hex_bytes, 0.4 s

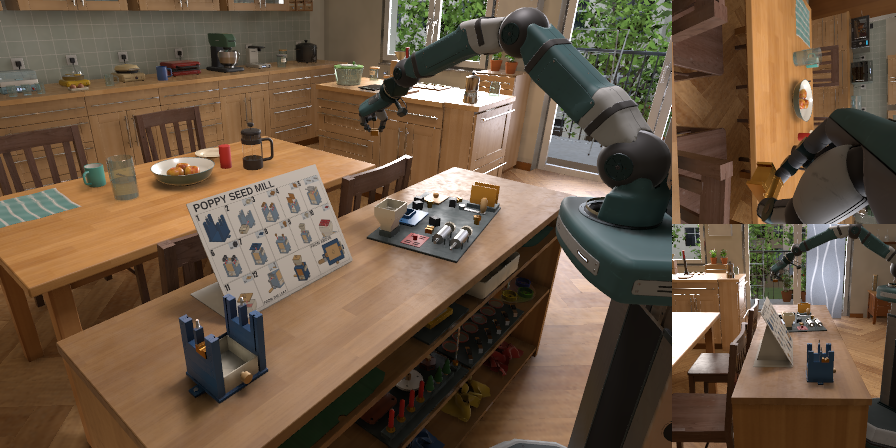R 122 340 1461, 19 81 55, -96 6 26, 9, tips 15 30 124, 15 63 126, 7 45 63. Base. Camera 1474, 0 42 91, 100 -1 0

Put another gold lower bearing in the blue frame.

8418DE7BF7C57EF7CCFFF800800800800800800800800800800800800
